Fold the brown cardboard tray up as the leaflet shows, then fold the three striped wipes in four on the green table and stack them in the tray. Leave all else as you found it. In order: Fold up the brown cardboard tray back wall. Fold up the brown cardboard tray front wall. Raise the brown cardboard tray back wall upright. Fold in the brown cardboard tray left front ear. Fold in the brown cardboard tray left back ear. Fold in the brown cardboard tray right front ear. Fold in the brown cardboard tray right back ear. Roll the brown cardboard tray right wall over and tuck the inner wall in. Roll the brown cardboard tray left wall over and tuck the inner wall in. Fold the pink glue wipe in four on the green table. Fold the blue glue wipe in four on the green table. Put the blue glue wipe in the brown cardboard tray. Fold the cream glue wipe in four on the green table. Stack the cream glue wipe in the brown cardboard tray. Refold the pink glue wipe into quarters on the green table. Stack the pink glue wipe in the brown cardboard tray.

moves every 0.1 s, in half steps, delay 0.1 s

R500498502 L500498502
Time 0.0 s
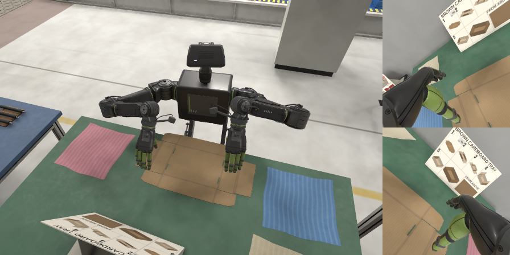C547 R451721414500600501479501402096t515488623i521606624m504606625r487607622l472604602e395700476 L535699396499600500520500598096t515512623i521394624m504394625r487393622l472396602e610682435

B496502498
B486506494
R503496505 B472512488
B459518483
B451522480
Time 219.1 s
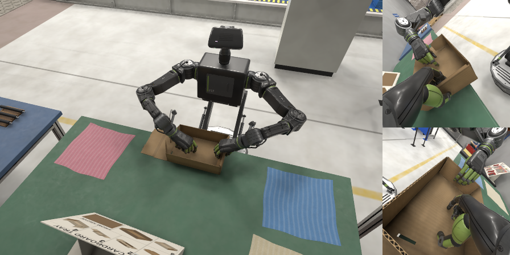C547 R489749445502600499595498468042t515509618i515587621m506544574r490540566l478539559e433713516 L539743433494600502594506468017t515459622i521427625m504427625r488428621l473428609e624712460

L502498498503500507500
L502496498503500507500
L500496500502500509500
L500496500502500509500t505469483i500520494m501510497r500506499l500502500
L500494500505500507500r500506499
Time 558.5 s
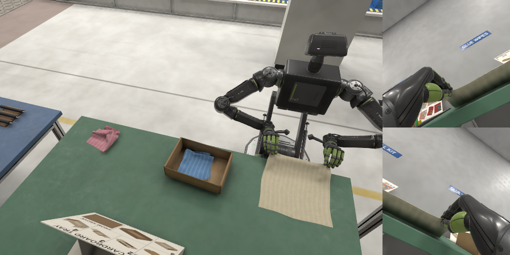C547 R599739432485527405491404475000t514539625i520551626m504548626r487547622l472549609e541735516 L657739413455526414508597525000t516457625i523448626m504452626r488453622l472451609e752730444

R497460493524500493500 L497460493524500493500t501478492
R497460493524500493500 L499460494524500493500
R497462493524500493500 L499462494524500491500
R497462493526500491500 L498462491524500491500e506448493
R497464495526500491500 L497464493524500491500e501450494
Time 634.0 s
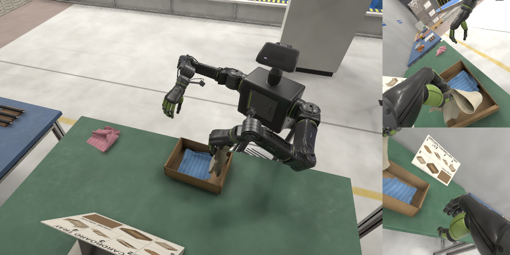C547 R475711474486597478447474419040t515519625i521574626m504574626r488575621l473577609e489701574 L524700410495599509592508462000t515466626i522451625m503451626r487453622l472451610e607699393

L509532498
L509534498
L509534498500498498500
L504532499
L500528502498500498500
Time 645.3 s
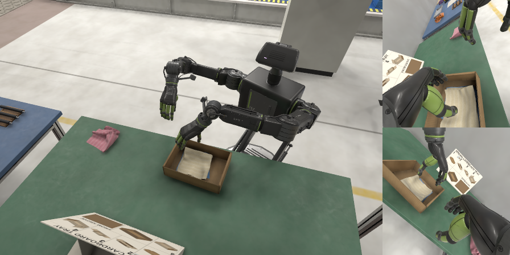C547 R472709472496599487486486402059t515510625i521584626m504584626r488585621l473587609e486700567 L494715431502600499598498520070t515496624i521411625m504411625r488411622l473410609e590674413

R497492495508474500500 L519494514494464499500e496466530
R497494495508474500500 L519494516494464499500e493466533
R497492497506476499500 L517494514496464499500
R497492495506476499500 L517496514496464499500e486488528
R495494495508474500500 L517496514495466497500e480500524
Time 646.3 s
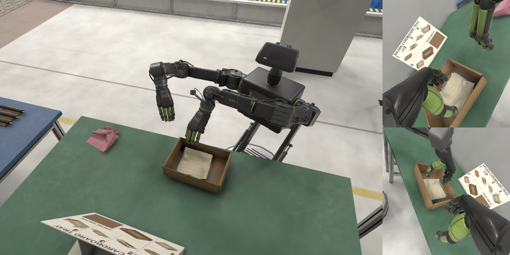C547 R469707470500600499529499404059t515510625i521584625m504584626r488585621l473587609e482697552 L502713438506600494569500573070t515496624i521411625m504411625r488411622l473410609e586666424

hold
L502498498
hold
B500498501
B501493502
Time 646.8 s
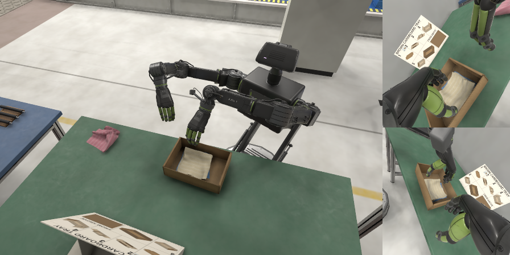C547 R469707470500600499530499404059t515510625i521584625m504584626r488585621l473587609e482697552 L502713438507600494568500573070t515496624i521411625m504411625r488411622l473410609e585667424

B502488504
B502484505
B502480506
B503475508
B504470510
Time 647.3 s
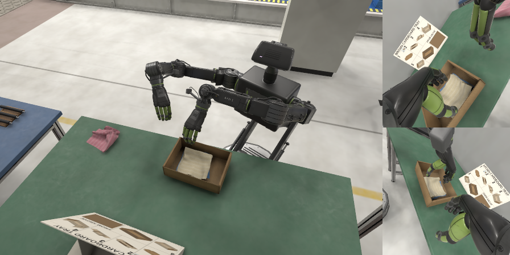C547 R464708472500600499531499405059t515510625i521584625m504584626r488585621l473587609e476697554 L498714440507600494567500574070t515496624i521411625m504411625r488411622l473410609e581667428

B505467511
B505463512
B506459514
B506455515
B507452516
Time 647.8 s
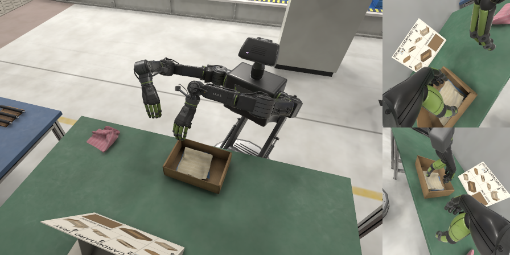C547 R450707477500600499535500406059t515510625i521584625m504584626r488585621l473587609e458697559 L485713446507600494563500577070t515496624i521411625m504411625r488411622l473410609e569667438

B507448517
B507446518
B508444518
B509442519
B509440520
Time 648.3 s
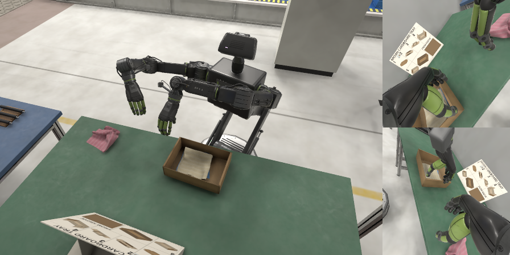C547 R429707483500600499541499409059t515510625i521584625m504584626r488585621l473587609e432697565 L466713455508600495558500581070t515496624i521411625m504411625r488411622l473410609e550667451

B509438521
B509437521
B509436520
B509436521
B509435521
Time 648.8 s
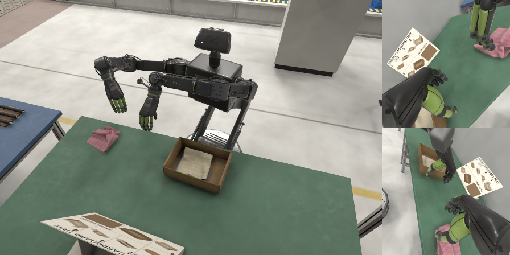C547 R403707488500600499548499412059t515510625i521584625m504584626r488585621l473587609e400697570 L442713463508600495552500586070t515496624i521411625m504411625r488411622l473410609e526667466

B509436521
B509437521
B509438521
B509439520
B509440520
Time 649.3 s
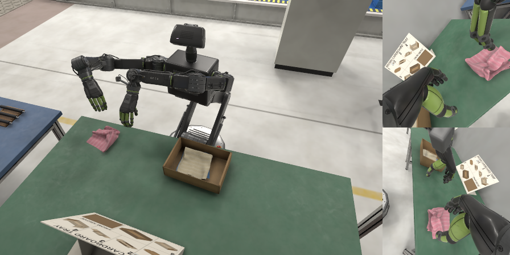C547 R376707491500600499555499416059t515510625i521584626m504584626r488585621l473587609e366697573 L417713469508600496545500589070t515496624i521411625m504411625r488411622l473410609e501667479

B508442519
B508443518
B507447517
B507449517
B507453516
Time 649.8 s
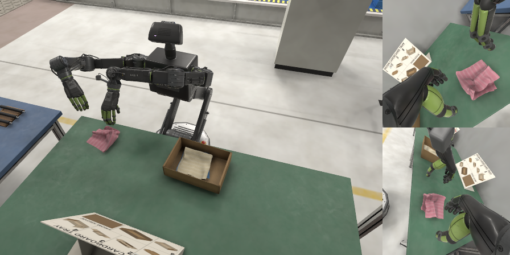C547 R351707492500600499561499421059t515510625i521584625m504584626r488585621l473587609e336697573 L394713473509600496538500592070t515496624i521411625m504411625r488411622l473410609e477667489

B506456515
B506459513
B505463512
B504467511
B504471510
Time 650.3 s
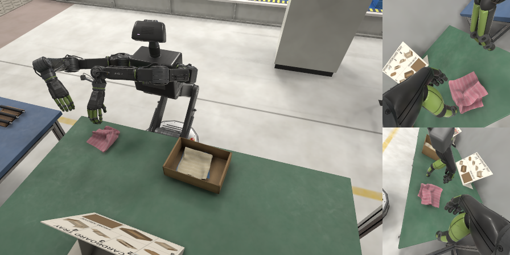C547 R333707492500600499565499424059t515510625i521584625m504584626r488585621l473587609e313697571 L376713475509600497533500594070t515496624i521411625m504411625r488411622l473410609e459666495

B503476508
B502480506
B502485505
B502489504
B501494502
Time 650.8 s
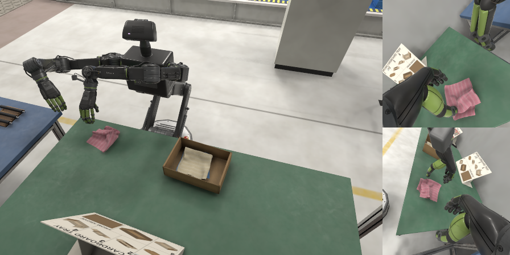C547 R324707491500600499567499426059t515510625i521584626m504584626r488585621l473587609e301697570 L367713476509600497530500595070t515496624i521411625m504411625r488411622l473410609e449666498

hold
hold
L502508502498498498500t500496500i500504500m500504500r500503500l500502500
L497520503499498496500t500487500i500512500m500512500r500512500l500511500e480520498
L491534504497496493500i500512500m500512500e473536492
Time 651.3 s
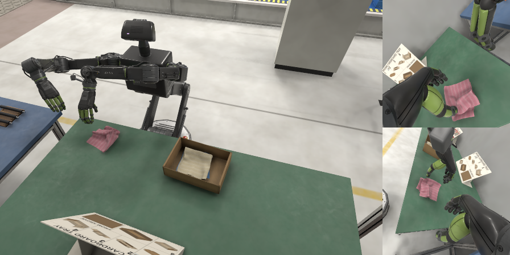C547 R323707491500600499568499426059t515510625i521584625m504584626r488585621l473587609e300697570 L366714476509600497529500596069t515495624i521412625m504411625r488411622l473411609e447667499

L491544502498494491500t500496500i500501500m500501500r500506500l499504499e467544493
L491548504498494489500t500492500i500503500m500501500r500503500l499501499e464546496
L493548505496494489500t500501500i500501500m500501500e461548500
L493546505496494491500t500495500i500506500m500505500l500501500e467546501
L493548503498494491500t500501500i500502500e466542505
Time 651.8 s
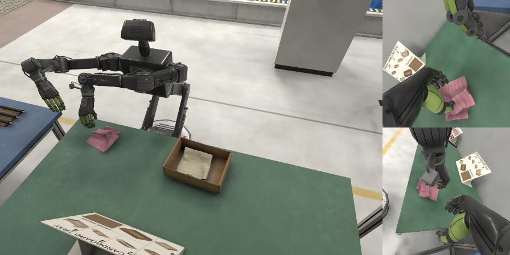C547 R322707491500600499568499426059t515510625i521584626m504584626r488585621l473587609e300697570 L364726476518598496525500597046t515482625i521422625m504420625r488422622l472421609e439678497

L496548501497496493500t500494500i500503500m500501500e475542501
L499548504t500501500i500499500e485544495
L502548502t500501500
L502546502500500500500i500499500
L502536502
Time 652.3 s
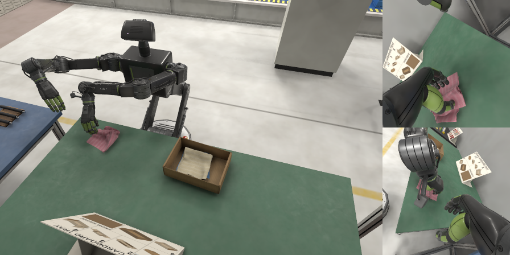C547 R322708491500600499568499426059t515510625i521584625m504584626r488585621l473587609e300697570 L362740477523597495522500598043t515482625i521424625m504423625r488423622l472421609e434689497

L502524502m500501500e495526497
L504512501
hold
hold
L502498502
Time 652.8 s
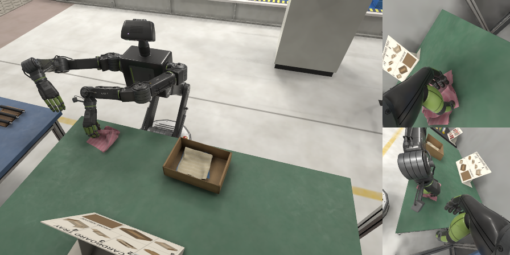C547 R322707491500600499568499426059t515510625i521584625m504584626r488585621l473587609e300697570 L363746477524597495522500598044t515483625i521424625m504424625r488423622l472421609e434694495

hold
hold
L502498500
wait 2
Lt500495500i500505500m500505500r500505500l500505500
hold
Lt500495500i500505500m500505500r500506500l500505500
Lt500495500i500505500m500505500r500506500l500505500
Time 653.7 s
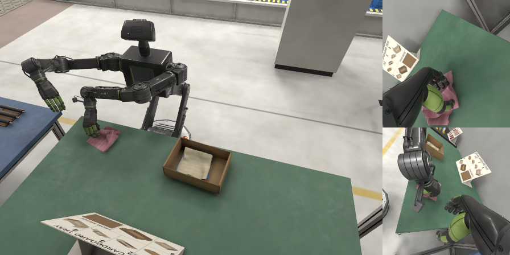C547 R322707491500600499568499426059t515510625i521584625m504584626r488585621l473587609e300697570 L362746477524597495522500598036t515479625i521428625m504428625r488427622l472425609e434694496

Lt500496500i500505500m500505500r500506500l500505500
Lt500495500i500506500m500505500r500506500l500505500
Lt500495500i500506500m500505500r500506500l500505500
L502498500t500495500i500506500m500505500r500506500l500505500
Lt500495500i500506500m500505500r500506500l500505500
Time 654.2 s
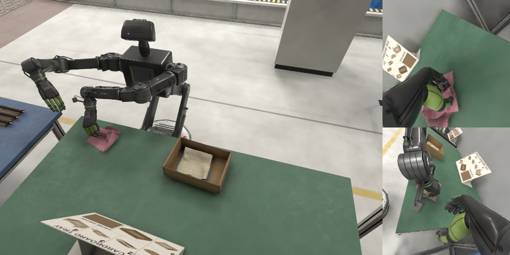C547 R322707491500600499568499426059t515510625i521584625m504584626r488585621l473587609e300697570 L362746477524597495522500598021t515472625i521436626m504436625r488436622l472433609e434694496

Lt500495500i500506500m500505500r500506500l500505500
Lt500495500i500506500m500505500r500506500l501506500
Lt500495500i500506500m500505500r500506500l501506500
Lt500494500i500506500m500505500r500506500l500506500
Lt500494500i500507500m500505500r500506499l500505500
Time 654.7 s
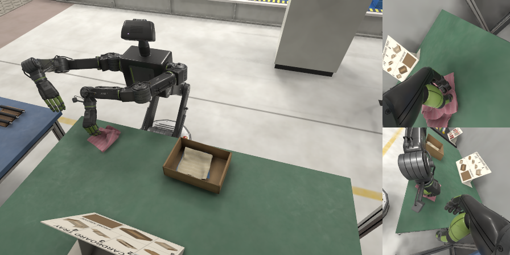C547 R322707491500600499568499426059t515510625i521584626m504584626r488585621l473587609e300697570 L362746476524597495522500598006t515465625i521445626m504443625r488445622l473441609e434694496

Lt500494500i500507499m500505500r500506499l500505500
Lt500494500i500507498m500505500r500505500l500506500
Lt500492499m500506500l500506500
Lt501495498i499504498m500501499
Lt501489496i498508497m500503498
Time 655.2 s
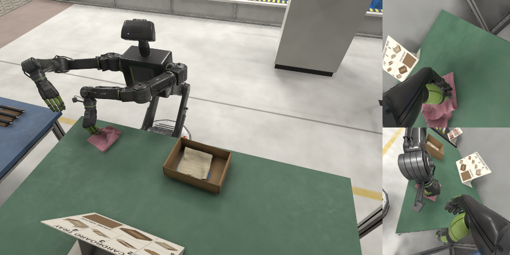C547 R322707491500600499568499426059t515510625i521584625m504584626r488585621l473587609e300697570 L362746477524597495522500598000t514461626i522448626m504450626r487453622l472450610e434694496

Lt502483494i498511496m500504497
Lt502481493i498512495
hold
Lm501505498
hold
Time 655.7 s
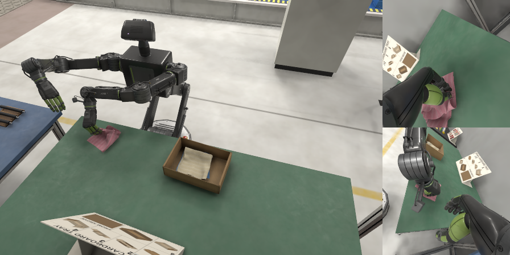C547 R322707491500600499568499426059t515510625i521584625m504584626r488585621l473587609e300697570 L362746477524597495522500598000t513460625i520448626m504449626r488453622l472451609e434694496

hold
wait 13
L506486501500500502500
L509474498501500504500
L513460495501500506500
L517452496503502507500
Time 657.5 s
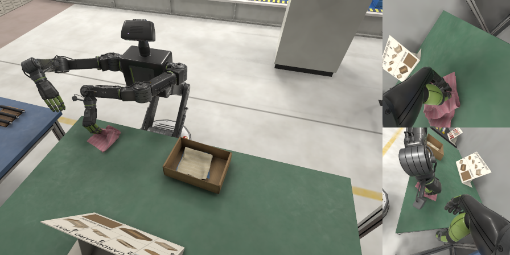C547 R322707491500600499568499426059t515510625i521584625m504584626r488585621l473587609e300697570 L363743476522598495522500598000t513460625i520448626m504449626r488453622l472451609e435693495

L522450494502502509500
L524452493502502509500
L529454490502502511500
L532456486503502513500
L536458485503502513500e551482482
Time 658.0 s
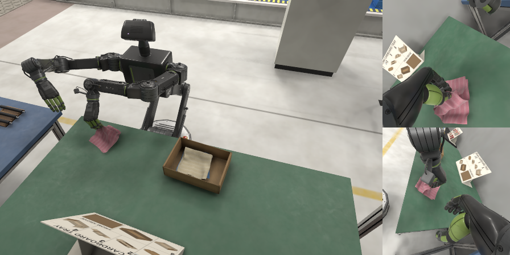C547 R322707491500600499568499426059t515510625i521584626m504584626r488585621l473587609e300697570 L369730474513599497524500597000t513460625i520448626m504449626r488453622l472451609e444687491

L538460486503502513500e552482485
L538460486503502513500
L538464486505504513500
L542468485505504515500
L547474481504504517500
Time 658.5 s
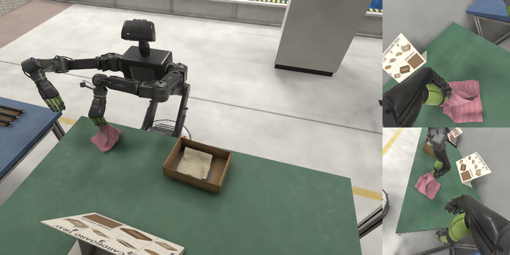C547 R322707491500600499568499426059t515510625i521584625m504584626r488585621l473587609e300697570 L378720469500600500526500596000t513460625i520448626m504449626r488453622l472451609e459684486

L549478482506504518500
L551482482506504518500
L551482482506504518500
L551482482504504517500
L540484486503502513500
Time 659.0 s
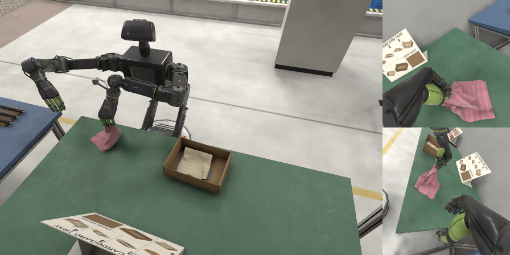C547 R323707491500600499568499426059t515510625i521584625m504584626r488585621l473587609e300697570 L390715464483598506530500595000t513460625i520448626m504449626r488453622l472451609e479688482

L529490490504502509500e541508501
L515494495e524502501
L506498499500500502500
L502498502
hold
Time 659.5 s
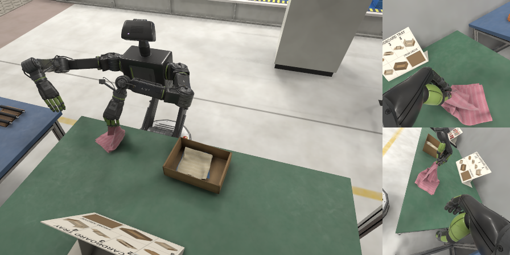C547 R322707491500600499567499426059t515510625i521584626m504584626r488585621l473587609e300697570 L395713462477597507531500595000t513460625i520448626m504449626r488453622l472451609e488690482

hold
hold
hold
hold
hold
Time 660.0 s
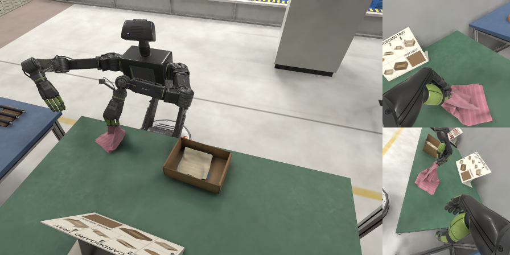C547 R322707491500600499568499426059t515510625i521584625m504584626r488585621l473587609e300697570 L395713462477597507531500595000t513460625i520448626m504449626r488453622l472451609e488690482

hold
R511498498499504496500t500504500i500497500m500496500r500496500l500497500 L504492501500500502500
R519500496500510492500t500506500i500495500m500495500r500490500l500490500 L506486501499500504500
R526504495501514488500m500495500r500495500 L508480502499500506500
R532506493499518485500t500504500i500495500m500494500r500495500l500497500 L508476502498502508500
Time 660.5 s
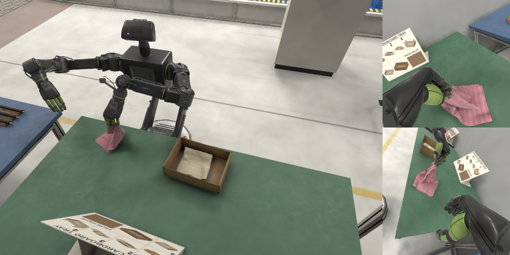C547 R325708490505600499564496423052t515514625i521580626m504580626r488579622l473580610e299697571 L395712462475597507531501595000t513460625i520448626m504449626r488453622l472451609e488690482

R537506492498520483500t500504500i500495500m500495500r500497500l500498500 L508474502496502509500
R537506490498520483500l500499500 L508474502496500507500
R537506490498520483500t500505499m500498499 L510472500496500507500
R537506492498520481500t500513498i500493499m500496499 L508472500496502507500
R539506492498522481500t499501500i500499500m499500500 L508472502496502509500
